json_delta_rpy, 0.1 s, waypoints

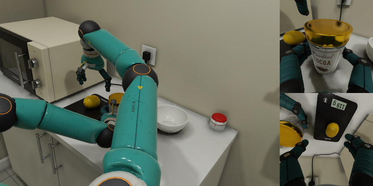R 715 -156 156, 25 -3 -97, 46 88 9, 97, tips 0 -58 146, 12 56 147, -12 56 147. L 652 -249 67, 95 -18 -26, -18 -98 0, 70, tips 0 45 145, 12 -42 146, -12 -42 146. Camera -133 -218 600, 86 -12 -49, -10 -99 6

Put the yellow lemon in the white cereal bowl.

{"right": {"position": {"x": 18.7, "y": 17.1, "z": -55.4}, "rotation": {"roll": -0.6, "pitch": -5.8, "yaw": -6.4}, "grip": 0.68, "thumb": {"thumb_x": 0.0, "thumb_y": 6.0, "thumb_z": 0.0}, "index": {"index_x": 0.0, "index_y": -5.5, "index_z": 0.0}, "middle": {"middle_x": 0.0, "middle_y": -6.5, "middle_z": 0.0}}, "left": {"position": {"x": 0.0, "y": -0.2, "z": 0.0}, "rotation": {"roll": 0.1, "pitch": 0.2, "yaw": -0.2}, "grip": 0.43, "thumb": {"thumb_x": 0.0, "thumb_y": -36.9, "thumb_z": -9.6}, "index": {"index_x": 0.0, "index_y": 30.5, "index_z": -6.8}, "middle": {"middle_x": 0.0, "middle_y": 29.6, "middle_z": -5.9}}}
